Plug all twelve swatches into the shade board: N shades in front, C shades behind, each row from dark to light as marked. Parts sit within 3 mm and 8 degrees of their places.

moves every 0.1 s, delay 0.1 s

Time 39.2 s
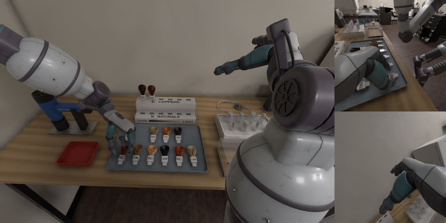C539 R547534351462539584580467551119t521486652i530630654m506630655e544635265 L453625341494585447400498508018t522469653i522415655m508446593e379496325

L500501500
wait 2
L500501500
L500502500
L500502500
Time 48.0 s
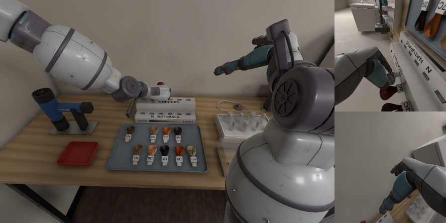C539 R547534351462539584580467551119t521486652i530630654m506630655e544635265 L490602413500554584400505497008t522462653i524423654m509445579e392491331

hold
L500502500
L501502500t501492498i501508498
hold
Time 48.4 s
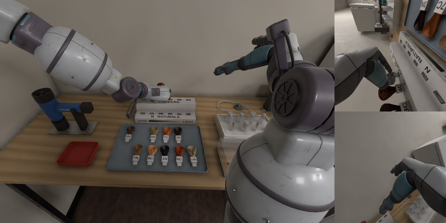C539 R547534351462539584580467551119t521486652i530630654m506630655e544635265 L490603413501554584400505497007t522462653i524423655m509445579e392492332

L500502500
hold
L500502500
hold
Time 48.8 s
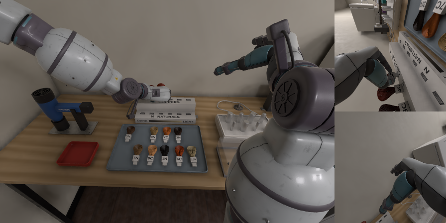C539 R547534351462539584580467551119t521486652i530630654m506630655e544635265 L491604413501554584400505497008t522462653i524423655m509445579e392493332

hold
L499501500
hold
hold
